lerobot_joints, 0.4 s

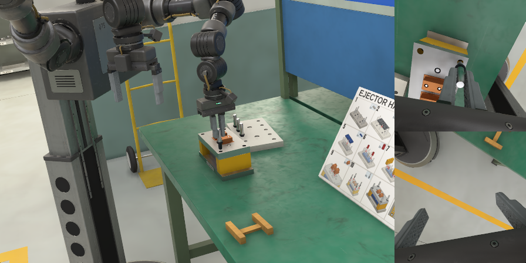R joints 150 51 -136 123 -76 31 -112, 411 -389 1221, 0 0 -100, 99 -13 0, 110. L joints 96 -3 -112 96 -67 4 -38, 455 -5 975, 0 0 -100, -72 -69 0, 13. Torso joints 835. Base. Camera 1012 -1415 1568, -38 85 -36, 92 36 -11
{"right_j1.pos": 149.6, "right_j2.pos": 51.0, "right_j3.pos": -136.1, "right_j4.pos": 122.8, "right_j5.pos": -75.7, "right_j6.pos": 30.7, "right_j7.pos": -111.6, "right_grip.pos": 100, "left_j1.pos": 96.2, "left_j2.pos": -2.8, "left_j3.pos": -112.2, "left_j4.pos": 96.3, "left_j5.pos": -66.8, "left_j6.pos": 3.7, "left_j7.pos": -37.5, "left_grip.pos": 12, "t1.pos": 834.8, "forward.pos": 0.0, "left.pos": 0.0, "turn_left.pos": 0.0}

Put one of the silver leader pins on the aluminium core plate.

{"right_j1.pos": 149.7, "right_j2.pos": 51.0, "right_j3.pos": -136.1, "right_j4.pos": 122.8, "right_j5.pos": -75.7, "right_j6.pos": 30.7, "right_j7.pos": -111.5, "right_grip.pos": 100, "left_j1.pos": 94.7, "left_j2.pos": -2.9, "left_j3.pos": -113.1, "left_j4.pos": 95.4, "left_j5.pos": -66.1, "left_j6.pos": 2.6, "left_j7.pos": -38.3, "left_grip.pos": 7, "t1.pos": 834.8, "forward.pos": 0.0, "left.pos": 0.0, "turn_left.pos": 0.0}
